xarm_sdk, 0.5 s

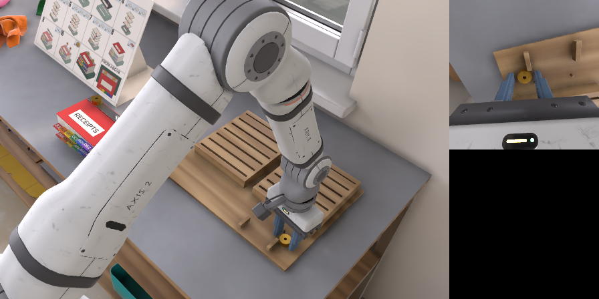R 534 -144 27, 0 0 -100, 30 95 0, 35. Camera -30 -309 826, 62 36 -70, 56 -83 6
arm.set_servo_cartesian([534.4, -144.2, 26.6, -179.8, -0.2, 162.7])
arm.set_gripper_position(274)

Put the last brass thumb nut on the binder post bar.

arm.set_servo_cartesian([534.7, -144.1, 23.6, -179.8, -0.1, 162.7])
arm.set_gripper_position(4)
